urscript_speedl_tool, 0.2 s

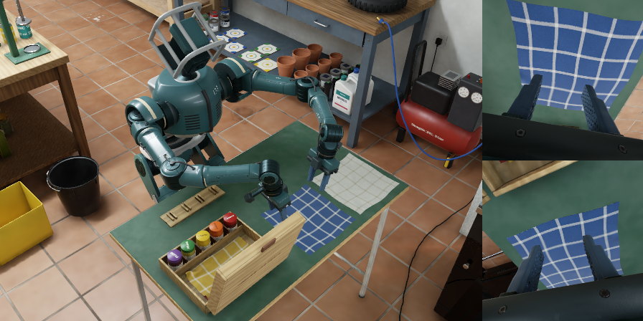R 122 1209 1139, 18 98 12, -57 1 82, 52. L 269 1208 1282, -17 98 -13, 58 -1 -82, 52. Base. Camera 1333, 0 65 76, 100 0 0

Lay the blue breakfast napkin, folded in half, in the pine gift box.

speedl(in_tool([0.000, 0.000, 0.000, 0.00, 0.00, 0.00]), a=5) # right
rq_move(134) # right
speedl(in_tool([0.000, 0.000, 0.000, 0.00, 0.00, 0.00]), a=5) # left
rq_move(134) # left
set_base([-0.001, 0.105, 0.00])
